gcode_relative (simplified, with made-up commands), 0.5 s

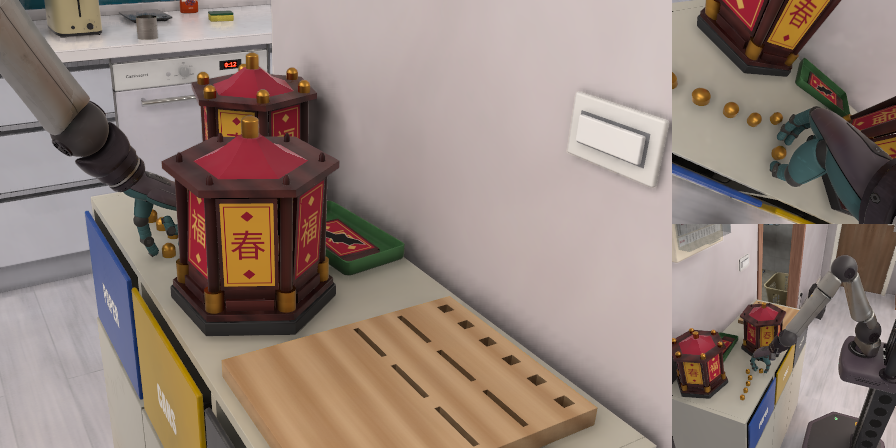R 499 211 917, 0 0 -100, 100 -7 0, 33, tips 15 23 124, 23 70 125, 6 71 125, -10 40 66, -21 39 60. Base. Camera 155 -830 1450, 48 77 -42, 85 -52 2

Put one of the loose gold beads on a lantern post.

G91 G1 X0.0 Y0.0 Z0.0 A0.0 B0.0 C0.0 S18.5
M100 (thumb) 0.1 7.5 0.0
M100 (index) 0.0 -7.0 0.0
M100 (middle) 0.0 -9.1 0.1
